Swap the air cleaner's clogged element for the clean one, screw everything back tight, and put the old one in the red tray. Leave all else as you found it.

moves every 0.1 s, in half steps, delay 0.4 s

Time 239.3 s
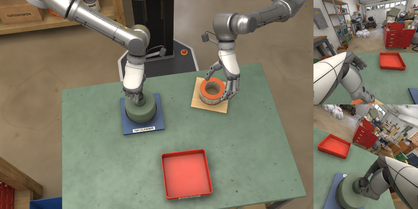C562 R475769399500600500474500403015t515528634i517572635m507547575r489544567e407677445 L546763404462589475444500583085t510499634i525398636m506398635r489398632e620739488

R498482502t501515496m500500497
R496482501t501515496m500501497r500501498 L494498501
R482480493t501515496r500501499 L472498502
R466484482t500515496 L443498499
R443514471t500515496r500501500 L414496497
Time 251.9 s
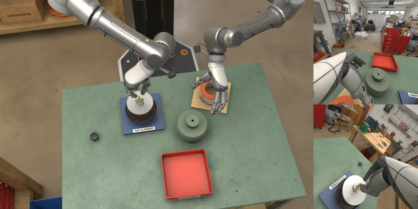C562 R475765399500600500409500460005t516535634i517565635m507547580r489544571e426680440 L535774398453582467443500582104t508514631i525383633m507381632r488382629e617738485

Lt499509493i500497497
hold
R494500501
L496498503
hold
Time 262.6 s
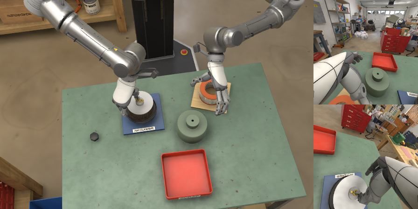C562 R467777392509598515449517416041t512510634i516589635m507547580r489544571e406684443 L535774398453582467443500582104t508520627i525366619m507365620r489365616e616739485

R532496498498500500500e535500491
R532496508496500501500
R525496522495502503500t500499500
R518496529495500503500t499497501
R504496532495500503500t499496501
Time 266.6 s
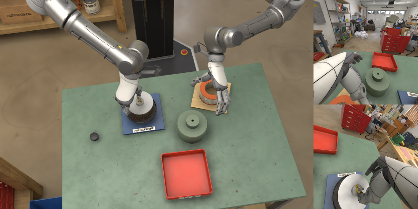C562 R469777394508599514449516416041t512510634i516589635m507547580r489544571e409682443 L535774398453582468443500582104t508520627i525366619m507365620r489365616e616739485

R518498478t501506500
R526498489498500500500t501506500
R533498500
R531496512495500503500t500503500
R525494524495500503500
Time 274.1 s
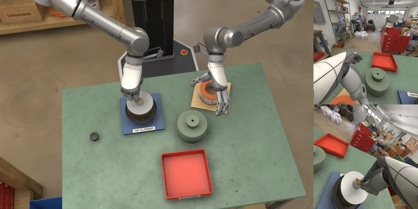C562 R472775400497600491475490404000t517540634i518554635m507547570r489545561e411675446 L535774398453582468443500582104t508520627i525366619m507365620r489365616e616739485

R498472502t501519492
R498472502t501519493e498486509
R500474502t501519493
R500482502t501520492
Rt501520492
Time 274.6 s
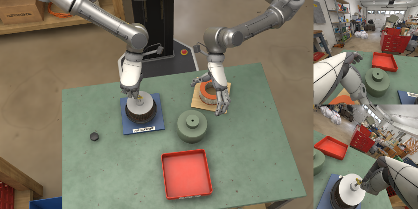C562 R472769400497600491475490404000t517540634i518554635m507549568r489546560e409672448 L535774398453582468443500582104t508520627i525366619m507365620r489365616e616739485

Rt501520492
Rt501520492
Rt501520492
Rt501520492
Rt500520492
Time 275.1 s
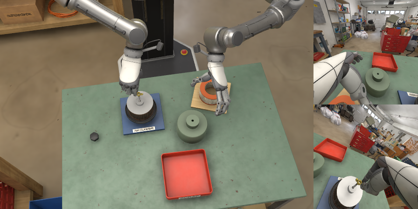C562 R472764400497600491475490404000t517540634i518554635m507549567r489546560e408669450 L535774398453582468443500582104t508520627i525366619m507365620r489365616e616739485

Rt500520492
Rt500520492
Rt500520492
Rt500520492
Rt500520492
Rt500520492
Rt500520492
R492496502t500520492
R477490498500500498500t500520492
R458494496t500520492
R433516493499500496500t500520493
R416542490499498496500t500520493
R412558489499500496500t500520492
R418564490499500496500t500521492e448536506
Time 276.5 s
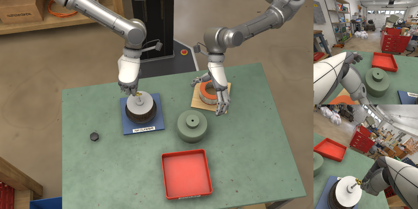C562 R470763400498600491475490404000t517540634i518554635m507549567r489546560e406669451 L535774398453582468443500582104t508520627i525366619m507365620r489365616e616739485

R425568491499500496500t500521492
R429570492499500496500t500520492
R431574493t500520492
R436578495500500498500t500520492
R444580495500500498500t500520492
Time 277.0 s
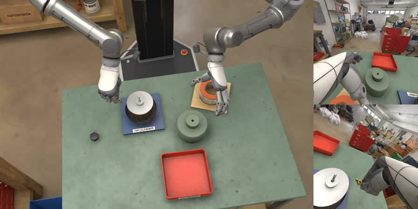C562 R450774396501600490475491403000t517540634i518554635m507549567r489546560e390676454 L535774398453582468443500582104t508520627i525366619m507365620r489365616e616739485

R456574496t500520492e489546486
R477560498t500520492e502536481
R494542501t500520492e511528482
R500526502t499520492e509522486
R501516504t499520492e506512491
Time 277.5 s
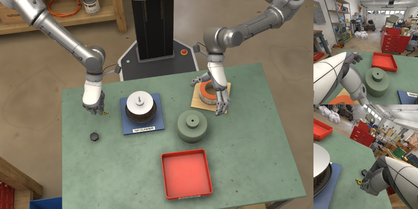C562 R433795394503600491475492403000t517540634i518554635m507549567r489546560e380688454 L535774398453582468443500582104t508520627i525366619m507365620r489365616e616739485

R500506502500500498500t499520492
Rt499520492
Rt499520492
Rt499520493
Rt499520493
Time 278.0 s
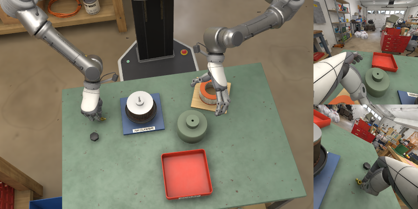C562 R430806393504599491475492403000t517540634i518554635m507549567r489546560e381695451 L535774398453582468443500582104t508520627i525366619m507365620r489365616e616739485

Rt499520492
Rt499520492
Rt499520492
Rt499520492
Rt499513495i502486494
R501498504t500503499i501497499
Rt500499500i500501500
hold
R500498502t500499500
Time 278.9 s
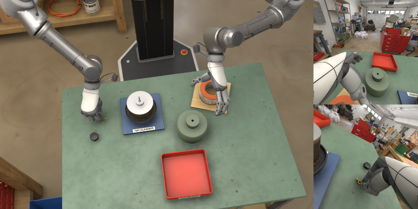C562 R430806393505599491475492403000t517540634i518554635m507549567r489546560e381695451 L535774398453582468443500582104t508520627i525366619m507365620r489365616e616739485

Rt500499500i500501500
R500492502t499496500i499503500
R500476502t499492500i499510499m500499505r500498504
R505460503498502500500t498489500i498515499m500499504r500497507
R513444504497504496500t498489500i499516500m500499508r500498508
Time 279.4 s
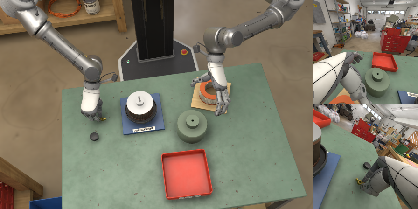C562 R430806393505599491475492403000t517538634i518556636m507549567r489546560e381695451 L535774398453582468443500582104t508520627i525366619m507365620r489365616e616739485

R528436507498508492500t498489501i499514501m500500505r500499506
R549424509495514487500t498489500i499511501m500501504r500500504e513466505
R568418513495520483500t498489500i500510500m500500502r500500503
R578416515494522481500t498489500i500511500m500500502
R582420514494522479500t498490500i500510500m500500502
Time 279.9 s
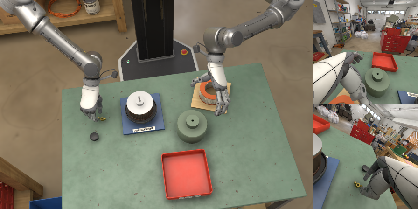C562 R431799394505599490474491404015t515527634i517570635m507548572r489543566e379691453 L535774398453582468443500582104t508520627i525366619m507365620r489365616e616739485

R585426516493524477500t499494500m500499503
R589434517493526475500t500498500e553476479
R593444516493526473500t500501500e564480475
R589458517493524475500t500502500
R570480515494520481500t500502500
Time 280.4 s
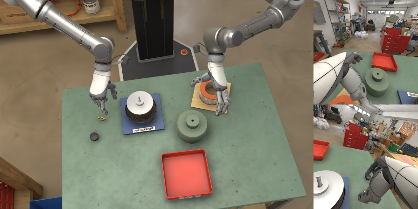C562 R449778396519597483457492410040t512511634i516587636m507548578r489543571e384682454 L535774398453582468443500582104t508520627i525366619m507365620r489365616e616739485

R545498509495514487500t500502500
R519504504
hold
R498498502
hold
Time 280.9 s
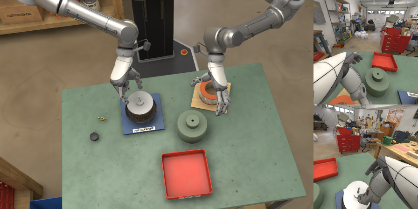C562 R472766400534590471437499423042t512510634i516590636m507547580r489543571e398678449 L535774398453582468443500582104t508520627i525366619m507365620r489365616e616739485

hold
hold
hold
hold
hold
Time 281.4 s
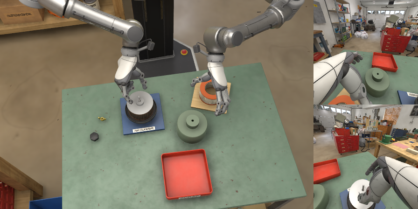C562 R474766400535588469435500424041t512511634i516590636m507547580r489543571e401679447 L535774398453582468443500582104t508520627i525366619m507365620r489365616e616739485

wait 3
R498516502t500498500i500499500
R498532502t500502500i500495500
R500542502
R500542502t500502500i500495500
R498540502t500502500i500495500
R499534504i500495500
R501520504t500502500i500494500
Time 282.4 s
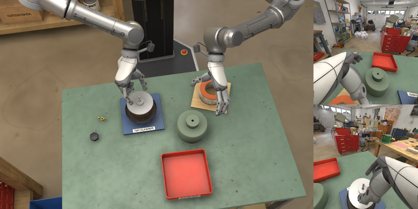C562 R474770400535588469435500424041t512510634i516589636m507547580r489543571e401681446 L535774398453582468443500582104t508520627i525366619m507365620r489365616e616739485

Rt500502500i500494500
Rt500503500i500494500
Rt501503500i500494500
Rt501504500i500494500
Rt501505500i500494500
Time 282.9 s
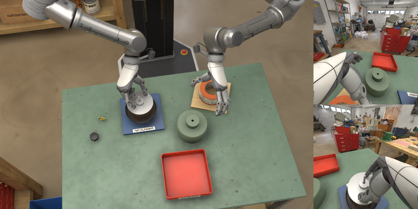C562 R474779400535588469435500424034t512514634i516581636m507547580r489543571e404686442 L535774398453582468443500582104t508520627i525366619m507365620r489365616e616739485

Rt501506500i500499500
Rt501506500
Rt501506500
Rt501506500
R498500500t501506500
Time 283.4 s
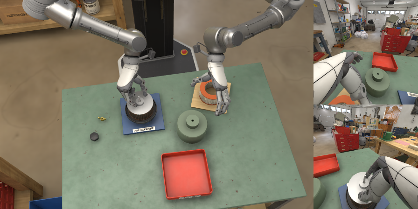C562 R474779400536588470435500424028t513516634i516573636m507547580r489543571e403686442 L535774398453582468443500582104t508520627i525366619m507365620r489365616e616739485

Rt501506500
Rt501506500
Rt501506500
Rt501506500
Rt501506500
Rt501506500
